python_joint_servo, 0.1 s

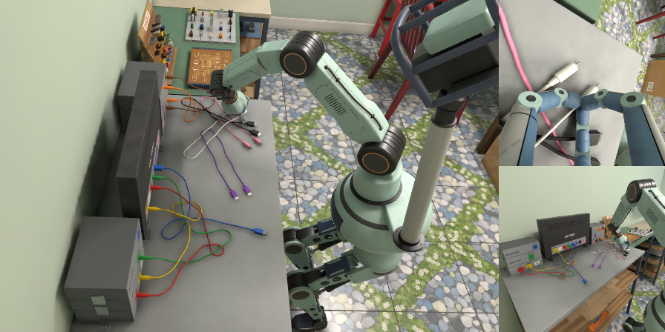R joints 31 37 91 147 -55 2, 357 -382 6, -36 -40 -84, -93 25 28, 2, tips 0 -10 133, 6 3 130, -8 6 134. Torso joints 171. Base. Camera 481 931 1123, -9 -68 -73, -100 4 9
arm.servo_j([0.535, 0.648, 1.582, 2.570, -0.952, 0.039])
arm.gripper.move(0.002)
arm.move_thumb(0.000, -0.010, 0.133)
arm.move_index(0.006, 0.003, 0.130)
arm.move_middle(-0.008, 0.006, 0.134)
torso.move(0.171)
base.move(0.000, 0.000, 0.000)

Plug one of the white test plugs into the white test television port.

arm.servo_j([0.536, 0.638, 1.582, 2.574, -0.959, 0.032])
arm.gripper.move(0.000)
arm.move_thumb(0.000, -0.006, 0.131)
arm.move_index(0.005, 0.003, 0.130)
arm.move_middle(-0.003, 0.002, 0.130)
